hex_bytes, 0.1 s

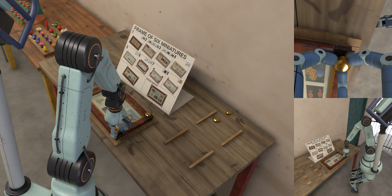R -120 1027 861, -1 100 0, -95 -1 -31, 20, tips 0 -19 132, 15 9 132, -16 8 133. Base. Camera 1075, 1 69 72, 100 -1 0

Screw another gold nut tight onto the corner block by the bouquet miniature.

7FC7FA826800800800F6E800800800800800800800800800800800800
